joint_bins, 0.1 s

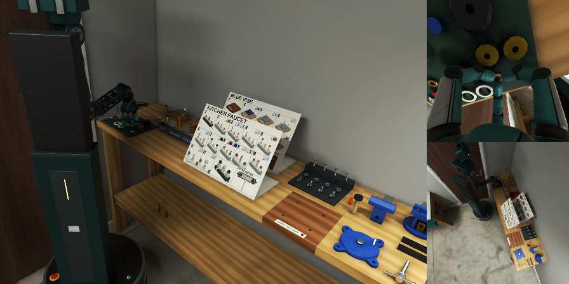R joints 31 -2 107 15 -68 156, 392 -160 25, 0 0 -100, -99 16 0, 13, tips 0 -15 136, 13 8 136, -13 7 136. Torso joints 833. Base. Camera -1285 -526 791, 89 -6 -45, -4 -100 5

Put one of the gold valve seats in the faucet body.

128 128 130 128 126 129 0 128 128 128 128 128 128 128 128 128 128 128 128 128
